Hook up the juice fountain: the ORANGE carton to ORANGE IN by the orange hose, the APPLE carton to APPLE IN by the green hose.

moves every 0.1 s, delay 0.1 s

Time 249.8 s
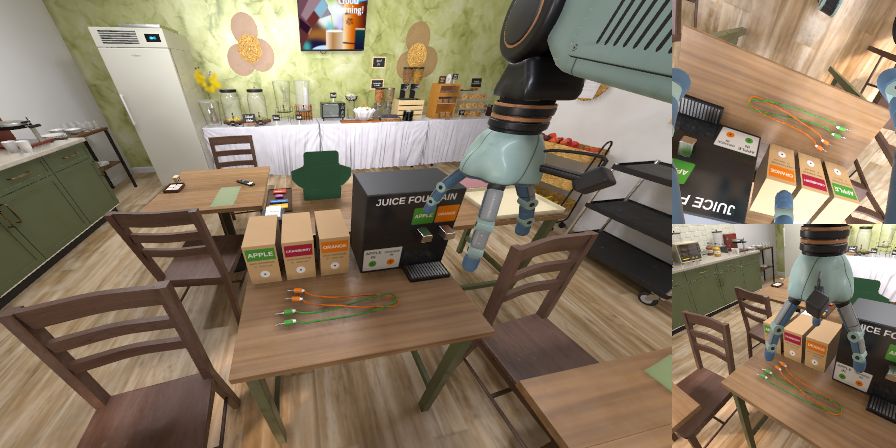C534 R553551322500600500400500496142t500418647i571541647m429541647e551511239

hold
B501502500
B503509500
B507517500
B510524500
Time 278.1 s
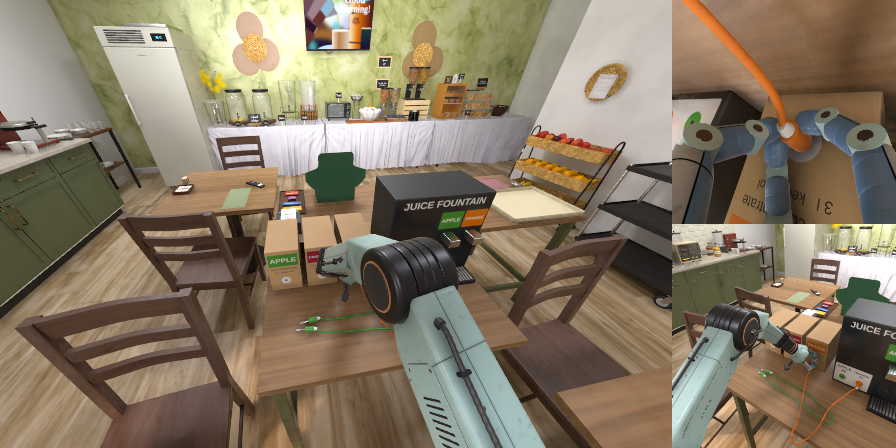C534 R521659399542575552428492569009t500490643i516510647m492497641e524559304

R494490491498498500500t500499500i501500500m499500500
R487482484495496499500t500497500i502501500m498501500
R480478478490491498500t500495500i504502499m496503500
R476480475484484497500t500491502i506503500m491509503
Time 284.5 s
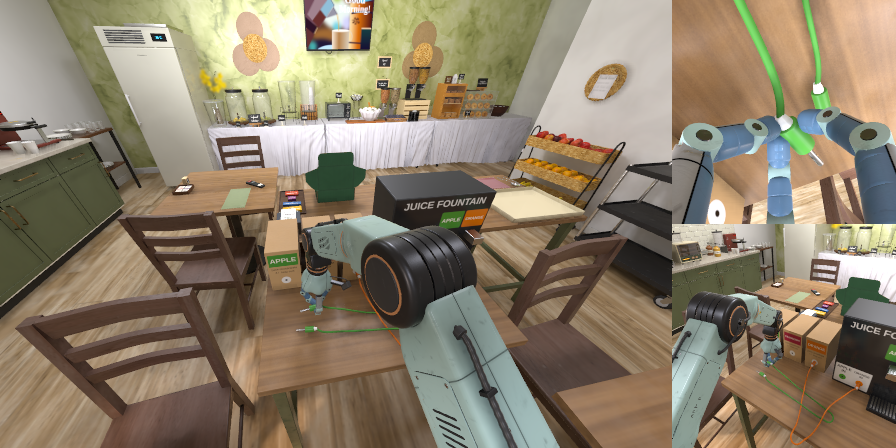C534 R486650363492600495423491437010t500489644i517511647m492500642e525547297

R549485508499530501500
R554492509499533501500
R556498511498535501500
R557501511498535502500
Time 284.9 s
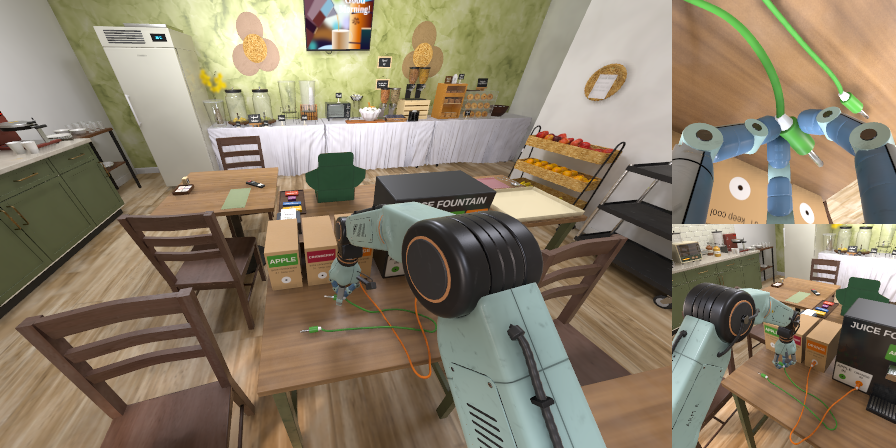C534 R509646367489599498403489481010t500489644i517511647m492500642e537542295

R557504512498535502500
R557506513498535502500
R556509514498535502500
R554510514497535502500
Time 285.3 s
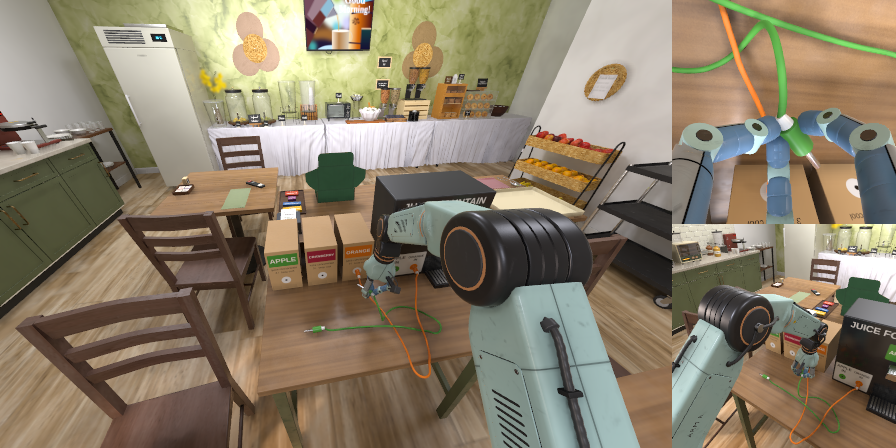C534 R534649373485599502407485534010t500489644i516511647m492499642e548542297

R553513516497534503500
R550515519497531503500i480484487m515498492
R542515520497527502500
R534516521497523502500
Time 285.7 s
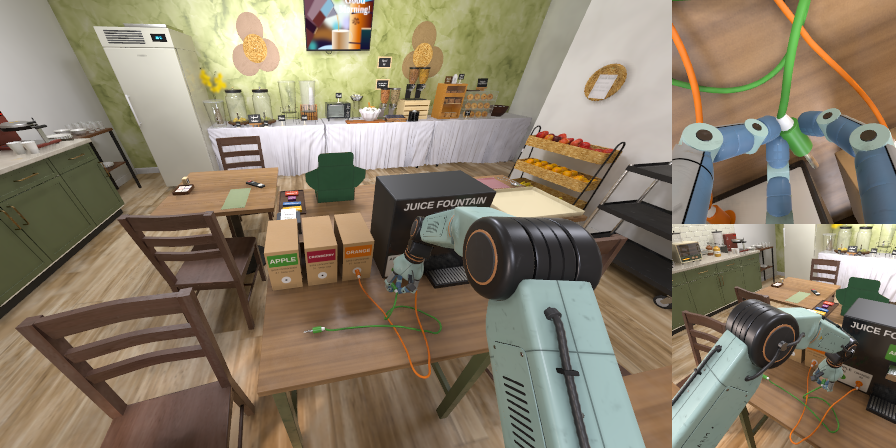C534 R555655381482598505434484574010t500489644i516511647m492499642e558550303

R521513521499515501500
R511509519500508500500
R504504511500503500500
R501501503500501500500
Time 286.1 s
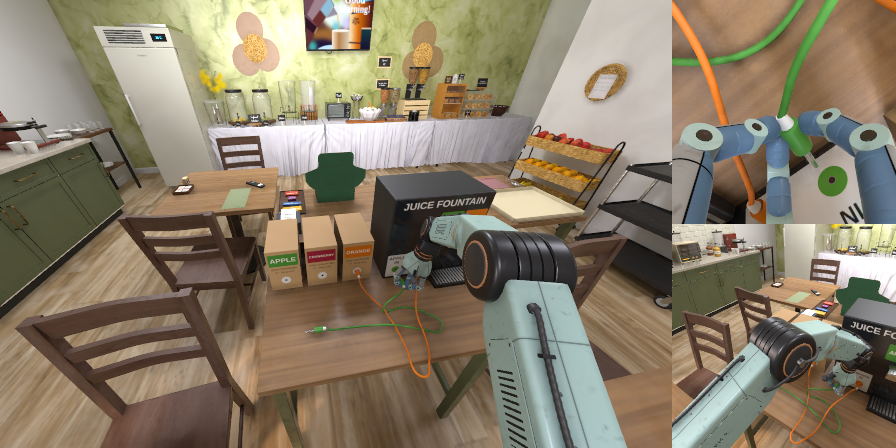C534 R561659388481598505447485583010t500489644i516511647m492499642e562558308

Ri481483487m516499492
hold
hold
hold
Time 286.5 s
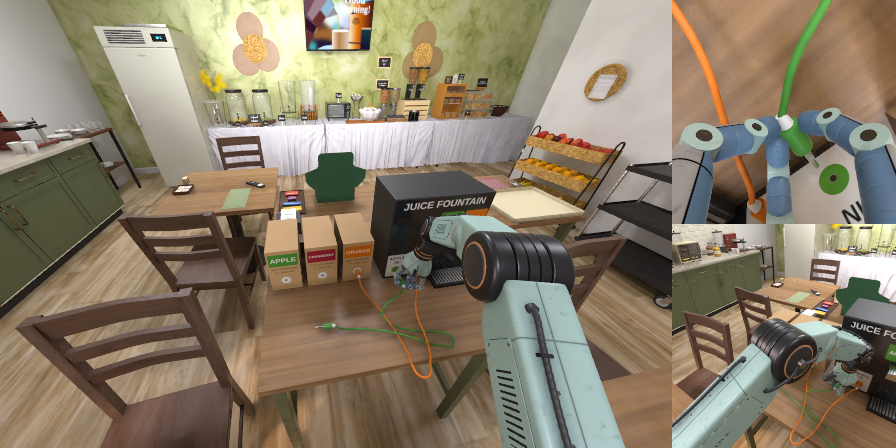C534 R561659388481598506447485583010t500489644i516511647m492499642e562558308

hold
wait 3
Ri481482487m516500492
hold
hold
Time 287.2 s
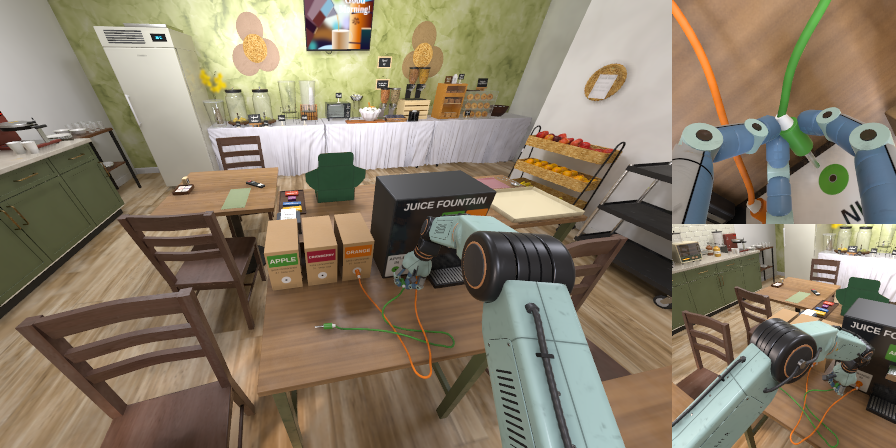C534 R561659388481598506447485583010t500489644i517510647m492499642e562558308

hold
R500500505501497500500
R500501509501494499500
R500501510501493499500
